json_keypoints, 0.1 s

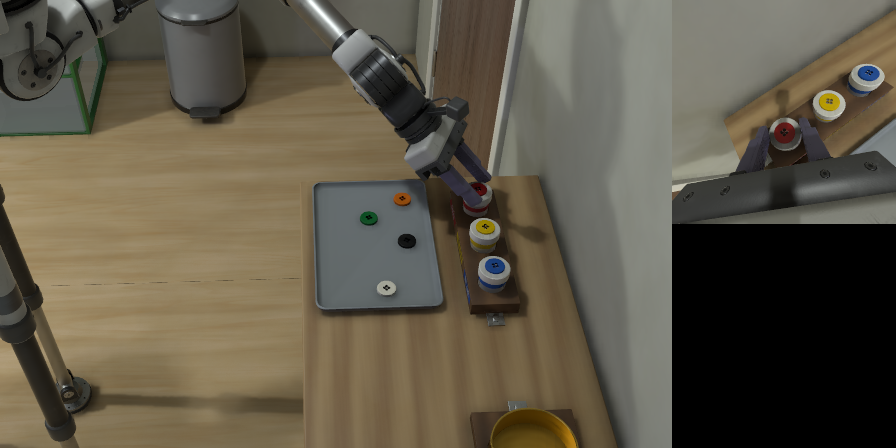R 818 -341 65, 51 -52 -69, -71 -70 0, 42. Base. Camera 238 -1142 975, 28 64 -72, 92 -40 0
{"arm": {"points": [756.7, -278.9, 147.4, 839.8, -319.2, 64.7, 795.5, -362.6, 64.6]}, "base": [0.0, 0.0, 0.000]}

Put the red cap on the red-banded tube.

{"arm": {"points": [756.6, -279.0, 147.7, 835.6, -323.2, 65.0, 799.5, -358.6, 64.8]}}
